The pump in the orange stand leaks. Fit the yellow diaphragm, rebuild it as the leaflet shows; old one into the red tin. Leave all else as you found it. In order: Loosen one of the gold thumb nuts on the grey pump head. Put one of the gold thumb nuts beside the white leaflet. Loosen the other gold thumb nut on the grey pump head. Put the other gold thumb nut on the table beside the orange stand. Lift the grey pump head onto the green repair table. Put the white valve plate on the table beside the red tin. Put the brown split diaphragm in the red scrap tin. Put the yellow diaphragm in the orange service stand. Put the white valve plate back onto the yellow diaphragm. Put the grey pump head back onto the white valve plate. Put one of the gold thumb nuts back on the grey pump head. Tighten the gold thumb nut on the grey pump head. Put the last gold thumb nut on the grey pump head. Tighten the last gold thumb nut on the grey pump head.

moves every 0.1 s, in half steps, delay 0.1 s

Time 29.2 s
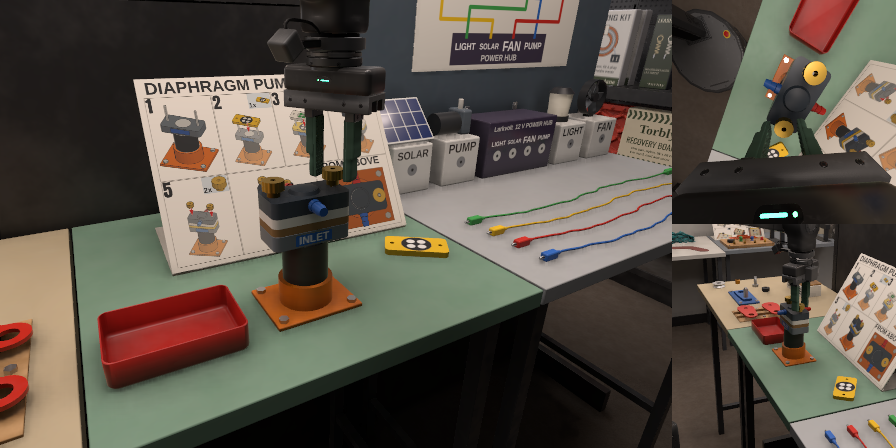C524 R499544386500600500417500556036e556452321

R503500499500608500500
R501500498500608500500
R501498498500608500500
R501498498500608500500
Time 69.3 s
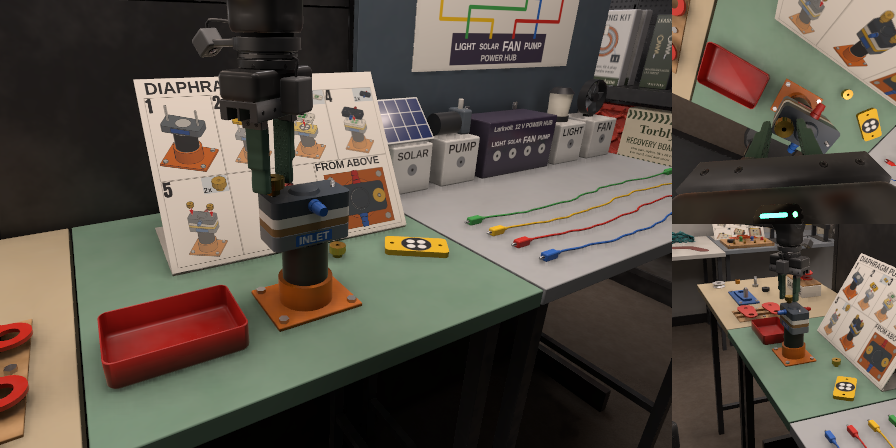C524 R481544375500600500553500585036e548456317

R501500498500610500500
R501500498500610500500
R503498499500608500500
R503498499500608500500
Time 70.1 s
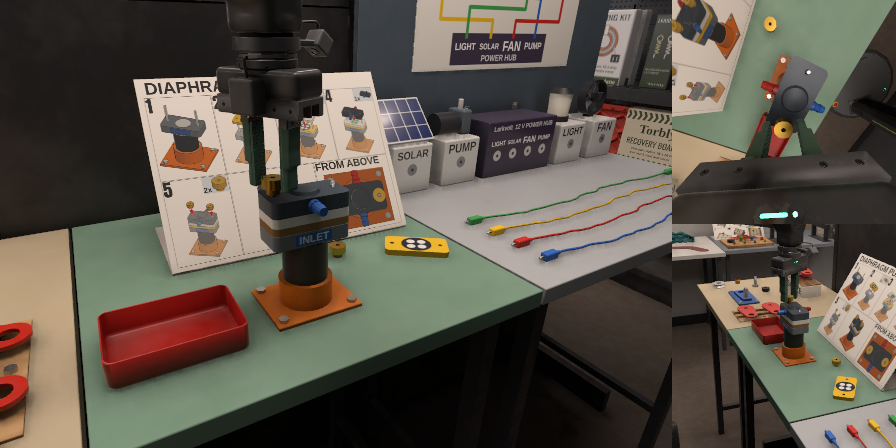C524 R481544375500600500580500439036e548456318

R503498499500608500500
R503498499500608500500
R500500500500608500500
R501498498500602500500
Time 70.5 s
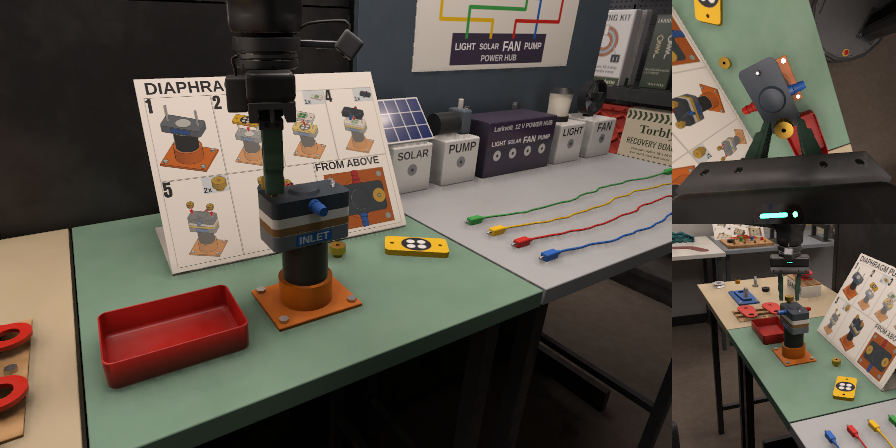C524 R481544375500600500509500400036e548456317

R503498499500564500500
hold
hold
R501500498502500501464
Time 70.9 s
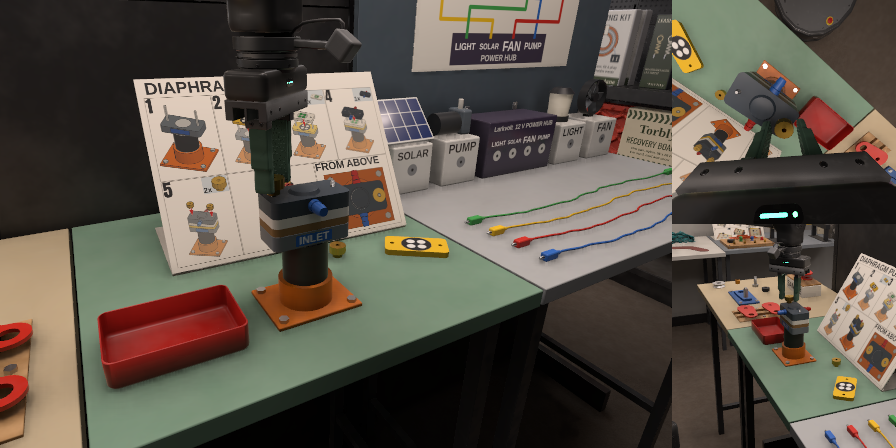C524 R481544375500600500470500404036e548456318

hold
R503498499
hold
hold
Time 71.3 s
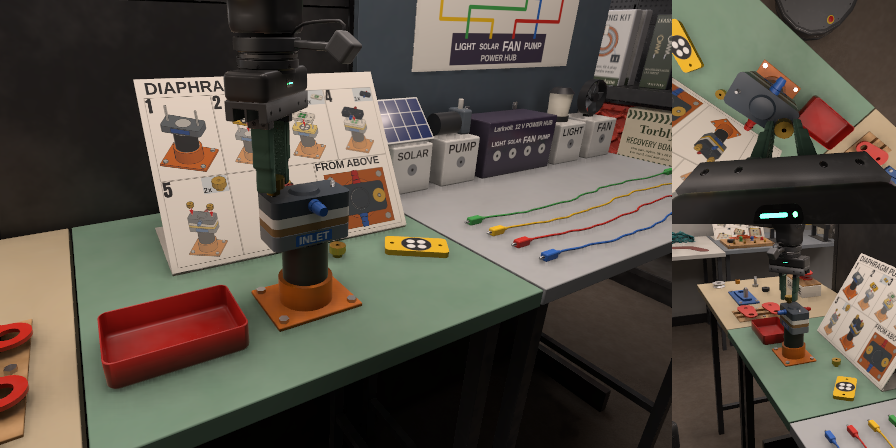C524 R481544375500600500470500404026e548455317

hold
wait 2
R501498498500454500500
R501498498500408500500
R501498498500392500500
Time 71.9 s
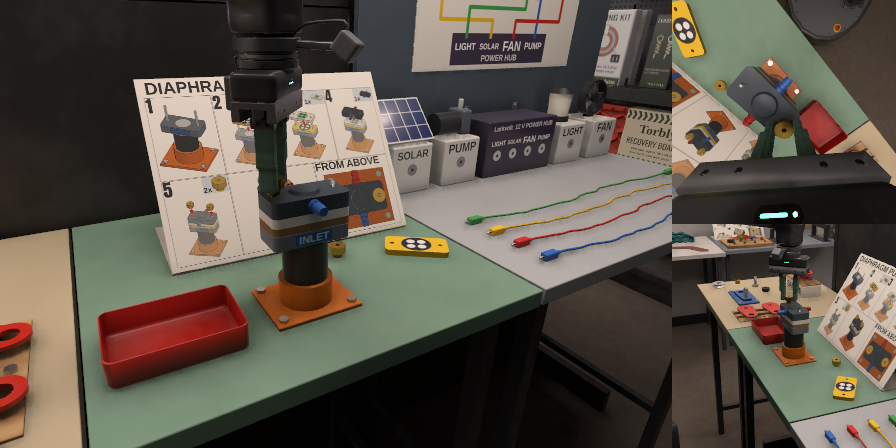C524 R481544375500600500494500400026e548455317

R501498498500390500500
R501498498500390500500
R501498498500392500500
R501498498500392500500
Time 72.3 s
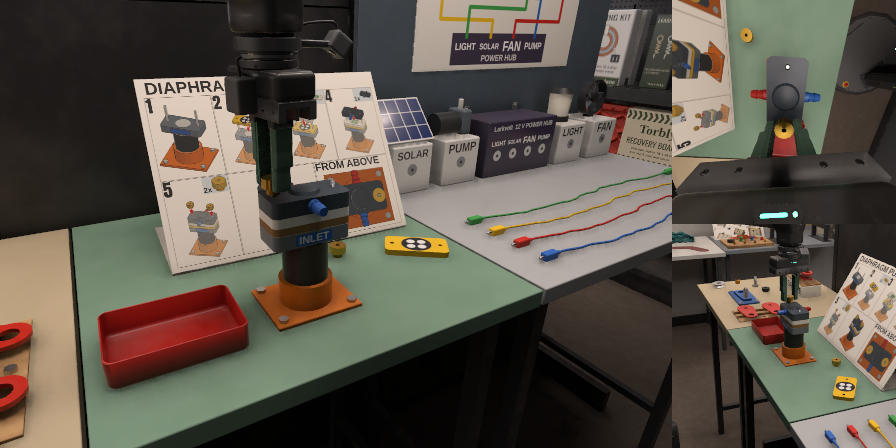C524 R481544375500600500570500429026e548455317

R501496498500392500500
R503496499500390500500
R504496498500390500500
R504496498500392500500
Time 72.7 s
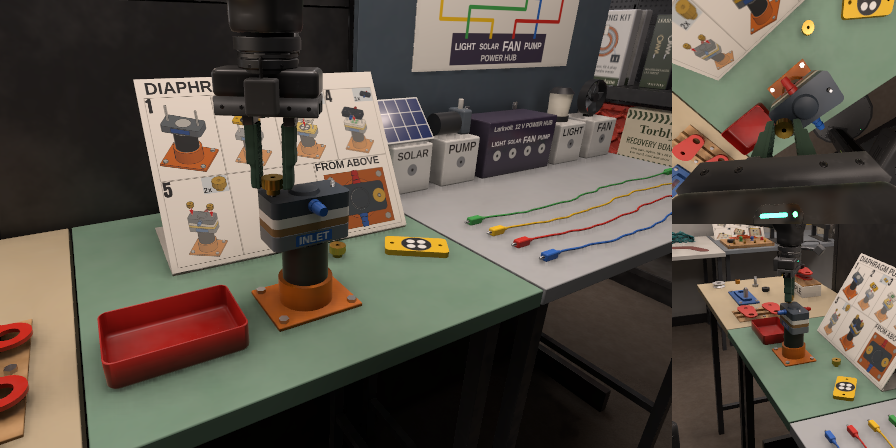C524 R481544375500600500600500504026e548456317

R502496497500392500500
R504496498500390500500
R504496498500390500500
R504496498500392500500
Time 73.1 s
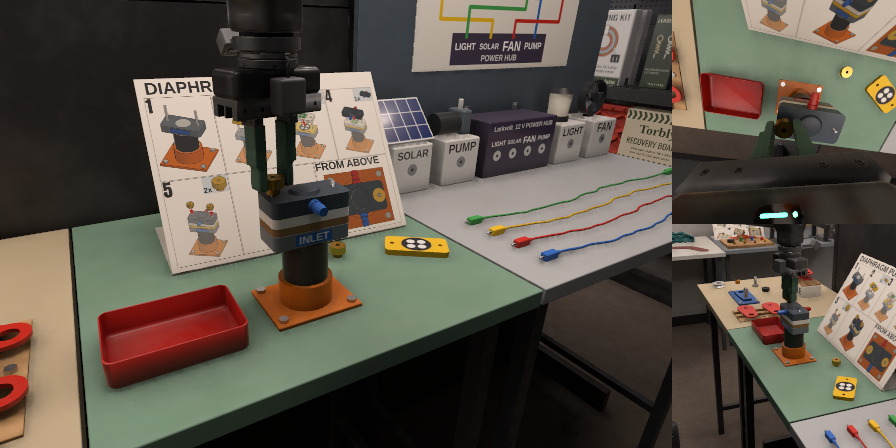C524 R481544375500600500556500583026e548456317

R504496498500392500500
R504496498500392500500
R504496498500390500500
R504496498500390500500
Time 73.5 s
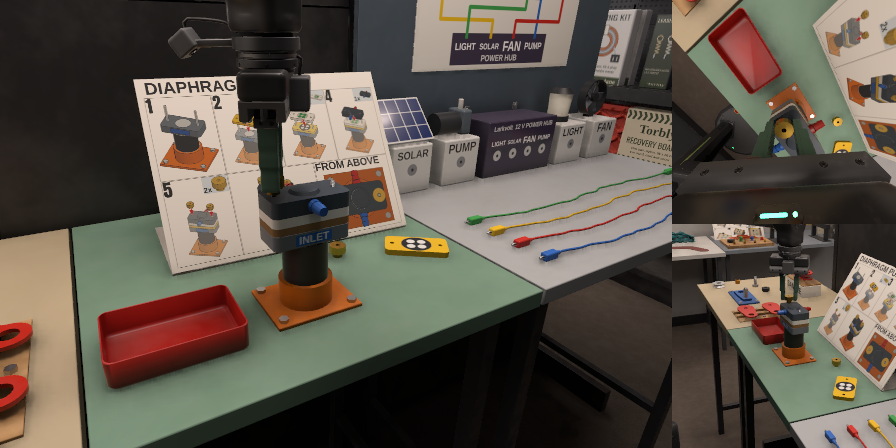C524 R481544375500600500487500599026e548456317

R503496499500392500500
R503494499500392500500
R503494499500390500500
R503494499500390500500
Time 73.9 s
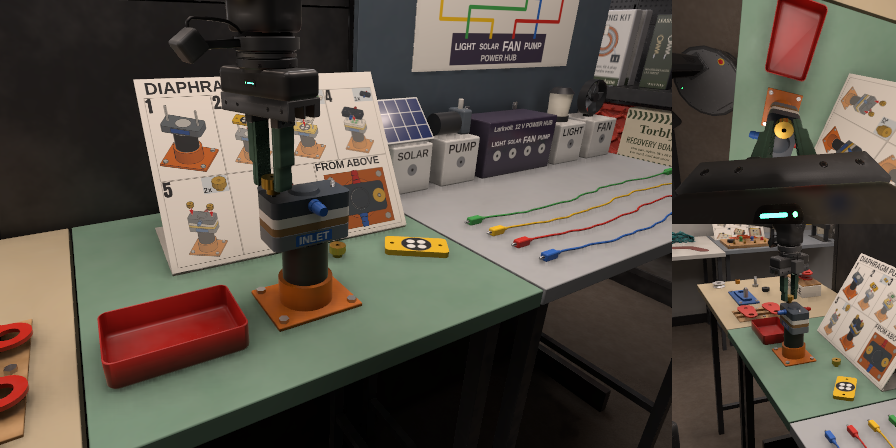C524 R481544375500600500418500557026e548456317

R503494499500392500500
R503494499500392500500
R503494499500392500500
R503496499500392500500
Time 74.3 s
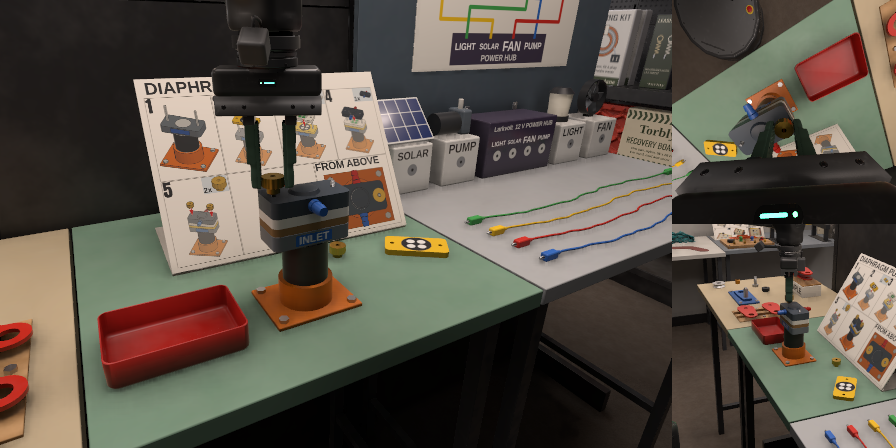C524 R481543375500600500402500478026e548456317

R503500499500398500500
R501500498500436500500
R501498498
hold
